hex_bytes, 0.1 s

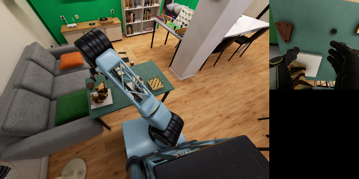R -377 756 657, 1 100 1, 91 -2 42, 99, tips 0 -62 176, 30 60 178, 0 60 178, -30 60 178. Base. Camera 1638, 0 83 56, 100 0 0

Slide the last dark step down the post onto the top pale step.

8966E28607FF7FC7B758C800800800800800800800800800800800800800800800
